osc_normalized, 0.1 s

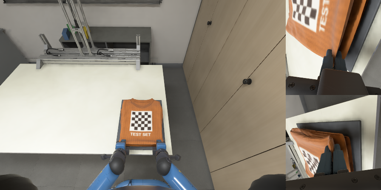R 380 -100 69, 71 0 -70, -70 1 -71, 8. L 382 120 70, 71 0 -70, -70 1 -71, 8. Base. Head 0 52. Camera 105 0 905, 62 0 -79, 0 -100 0

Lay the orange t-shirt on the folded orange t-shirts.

[-0.007, 0.001, -0.009, 0.000, 0.000, 0.000, 0.89, -0.008, 0.000, -0.009, 0.000, 0.000, 0.000, 0.84, 0.000, 0.000, 0.000, 0.000, 0.000]
